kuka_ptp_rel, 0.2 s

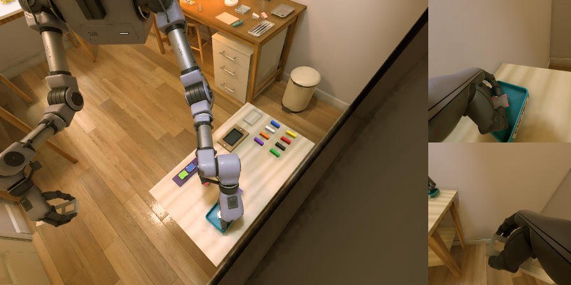R joints 43 -8 65 25 -78 -9, 670 -83 97, -16 38 -91, 92 39 0, 44, tips 15 17 124, 23 76 125, 5 76 125, -12 43 56, -28 40 51. L joints 35 20 60 21 -59 7, 656 443 18, 3 -16 -99, -97 -26 1, 12, tips 15 -27 108, 22 -62 110, 5 -45 63, -12 -43 56, -28 -40 51. Torso joints 596. Base. Camera 802 462 776, -51 -8 -85, -6 100 -6

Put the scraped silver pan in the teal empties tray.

R: GRIP(29.1)
L: PTP_REL {A1 -0.02, A2 -0.19, A3 -1.14, A4 0.04, A5 1.12, A6 -0.37}
L: GRIP(0.0)
L: SET_thumb({thumb_x -0.2, thumb_y 6.6, thumb_z 2.4})
L: SET_index({index_x 1.0, index_y -6.7, index_z 3.8})
L: SET_little({little_x -0.2, little_y -0.9, little_z 0.1})
